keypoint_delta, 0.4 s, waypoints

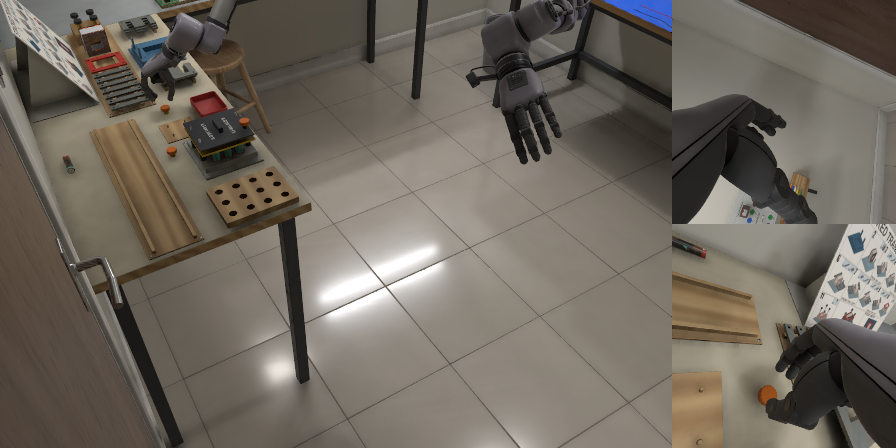R -516 919 1513, 0 100 0, -99 0 14, 33, tips 15 23 124, 23 71 126, 5 71 125, -11 40 65, -27 37 59. L 333 659 887, 39 78 -49, 32 39 87, 96, tips 15 12 123, 26 -105 124, 5 -106 125, -16 -106 122, -40 -102 103. Base. Camera 1778, -1 69 73, 100 2 0

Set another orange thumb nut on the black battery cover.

R501537501505500500496501501t499499500i500500500m500500500r500500500l500500499 L500500500 B500500500
